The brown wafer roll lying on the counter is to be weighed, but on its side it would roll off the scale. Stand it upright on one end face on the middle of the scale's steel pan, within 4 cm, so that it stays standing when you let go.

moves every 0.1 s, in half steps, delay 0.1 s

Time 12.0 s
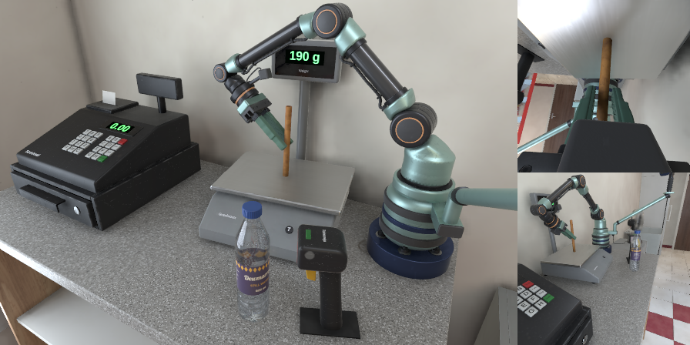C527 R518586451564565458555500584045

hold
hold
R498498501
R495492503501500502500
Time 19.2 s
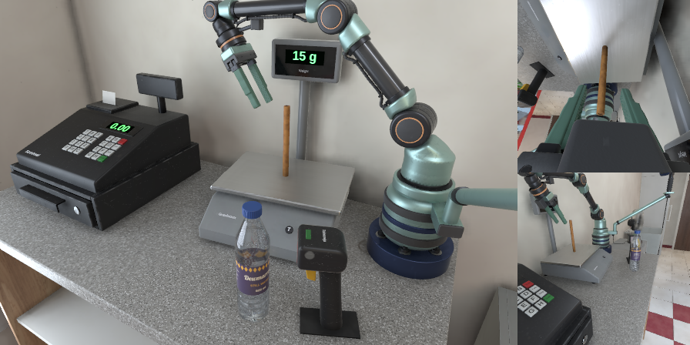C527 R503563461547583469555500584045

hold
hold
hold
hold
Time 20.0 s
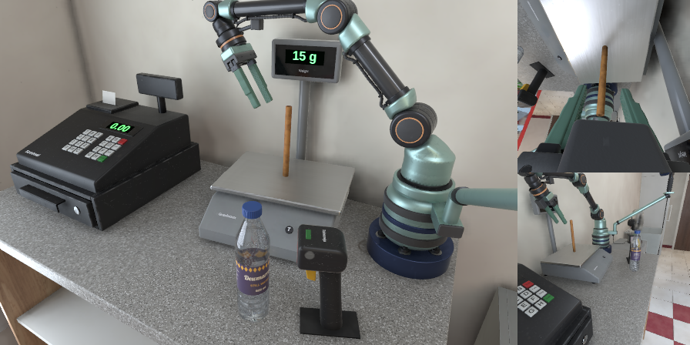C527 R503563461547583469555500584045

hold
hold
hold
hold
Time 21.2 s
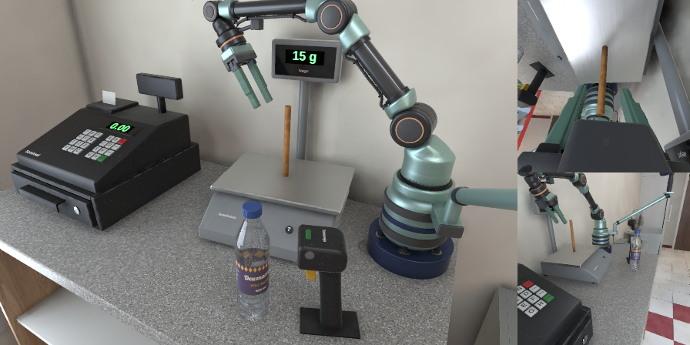C527 R503563461547583469555500584045

hold
hold
hold
hold
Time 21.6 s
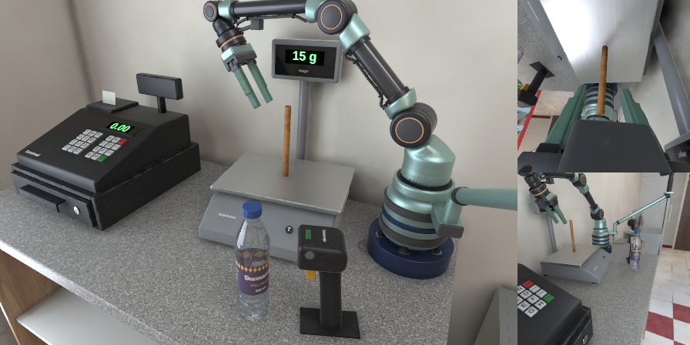C527 R503563461547583469555500584045

hold
hold
hold
hold
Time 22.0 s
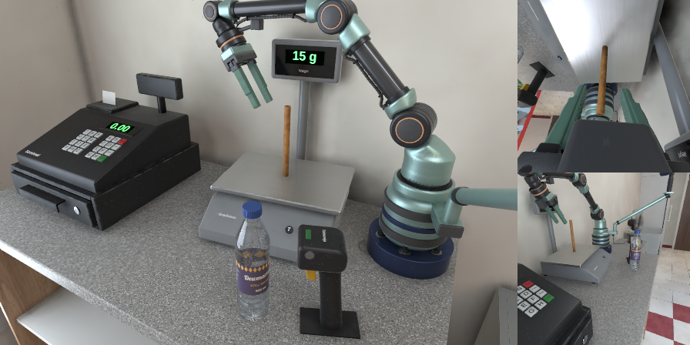C527 R503563461547583469555500584045

hold
hold
hold
hold
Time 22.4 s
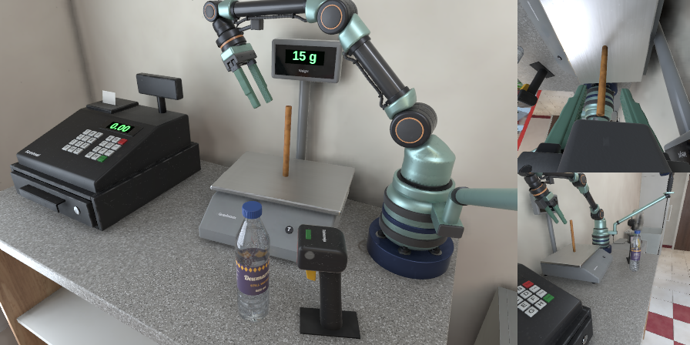C527 R503563461547583469555500584045

hold
hold
hold
hold
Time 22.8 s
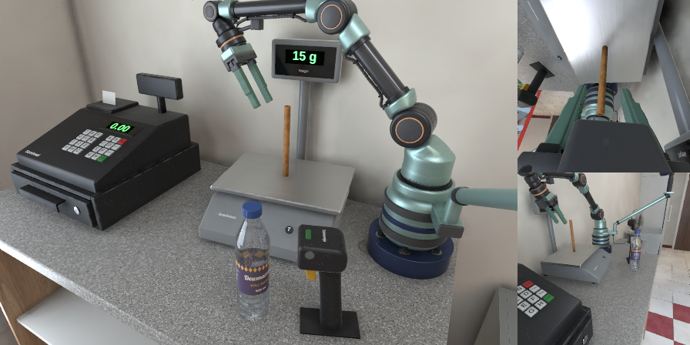C527 R503563461547583469555500584045

hold
hold
hold
hold
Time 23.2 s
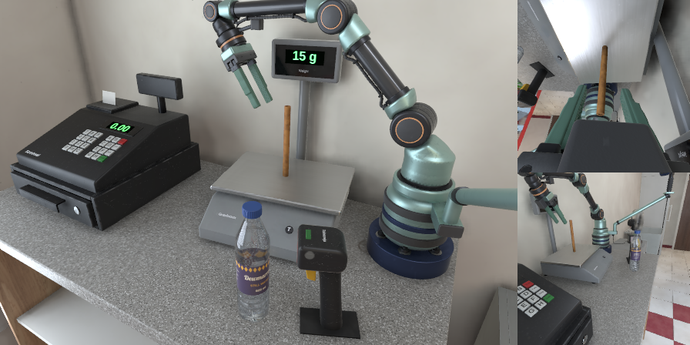C527 R503563461547583469555500584045

hold
hold
hold
hold
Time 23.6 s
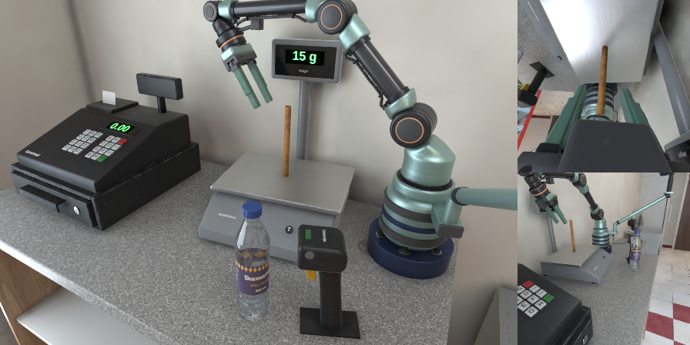C527 R503563461547583469555500584045

hold
hold
hold
hold
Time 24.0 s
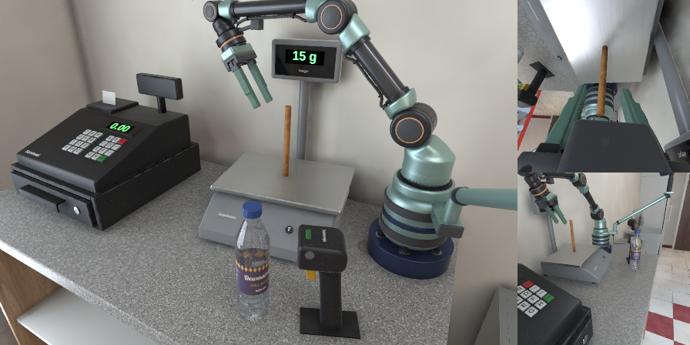C527 R503563461547583469555500584045

hold
hold
hold
hold
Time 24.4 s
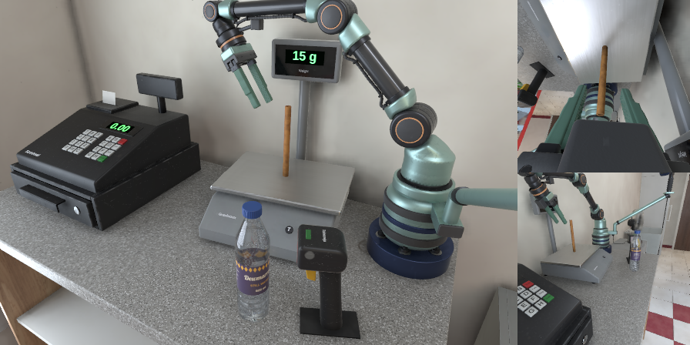C527 R503563461547583469555500584045

hold
hold
hold
hold
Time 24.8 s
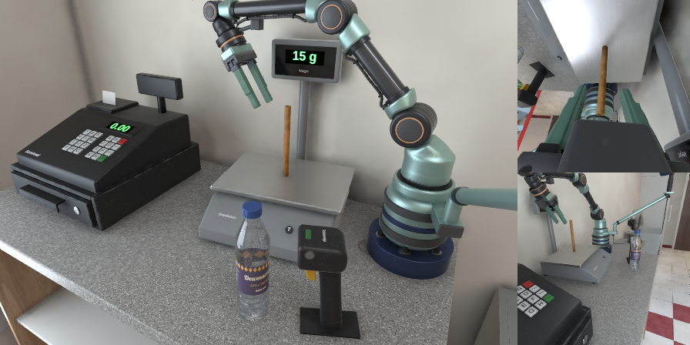C527 R503563461547583469555500584045

hold
hold
hold
hold
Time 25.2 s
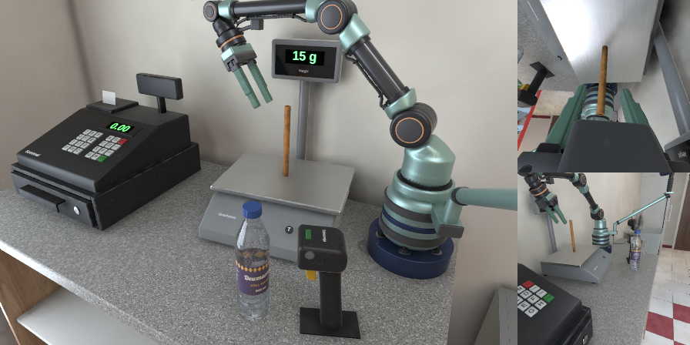C527 R503563461547583469555500584045

hold
hold
hold
hold
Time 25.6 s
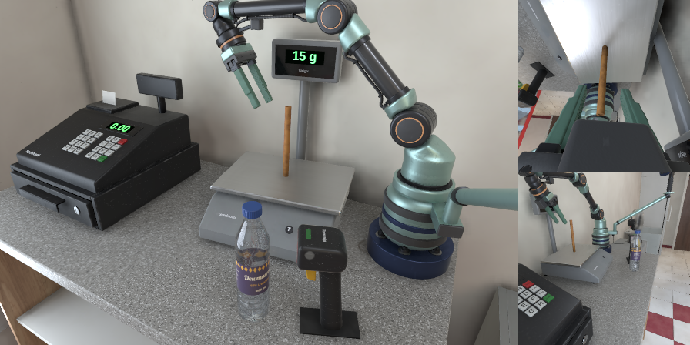C527 R503563461547583469555500584045

hold
hold
hold
hold
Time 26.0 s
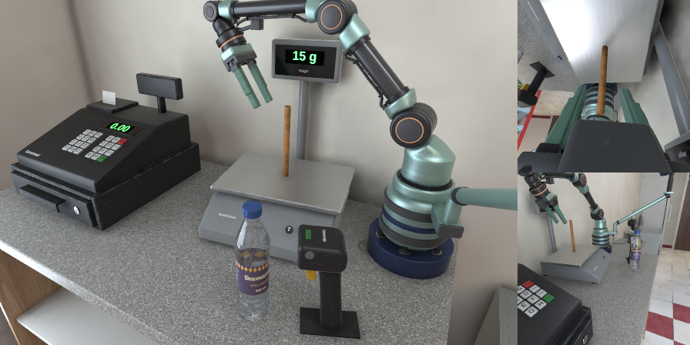C527 R503563461547583469555500584045

done
